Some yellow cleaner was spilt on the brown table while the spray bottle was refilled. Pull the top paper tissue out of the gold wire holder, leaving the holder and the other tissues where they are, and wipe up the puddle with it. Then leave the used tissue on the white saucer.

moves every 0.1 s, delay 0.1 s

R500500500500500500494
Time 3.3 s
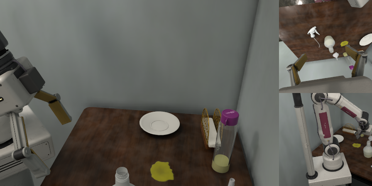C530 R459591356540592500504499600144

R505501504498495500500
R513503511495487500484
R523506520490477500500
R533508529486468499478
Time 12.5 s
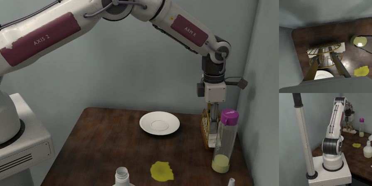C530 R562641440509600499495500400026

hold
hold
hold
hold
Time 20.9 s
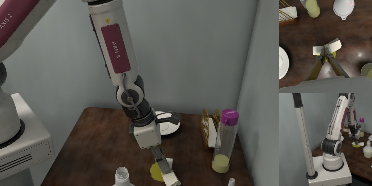C530 R517649402535594500499500400002

R482500500
R483500500
R482501500
R482501500
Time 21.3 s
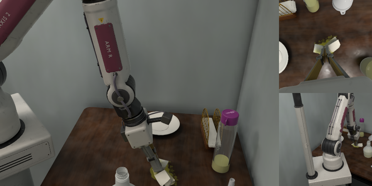C530 R512649402535594500499500400002

R482501500
R482500500
R482500500
R484501501
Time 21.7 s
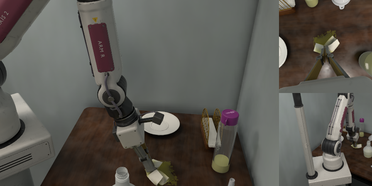C530 R506649402535594500499500400002

R493501502
R503502504
R511502505500499501500
R516502505
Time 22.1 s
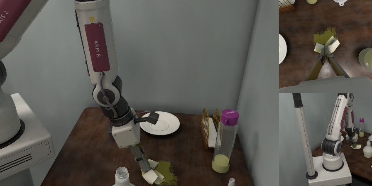C530 R505649403534594500499500400002

R518501505500499500500
R518501505500499499500
R518500504500499499500
R518500504
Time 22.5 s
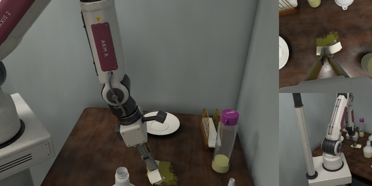C530 R510649404534594500500500400002

R519500502
R519501501
R519501500
R518501500
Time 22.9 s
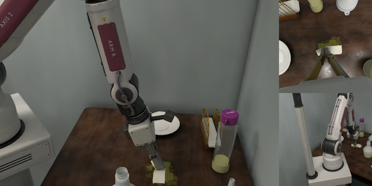C530 R516649405534594500501500400002

R518500500
R518500500
R518501500
R518501500
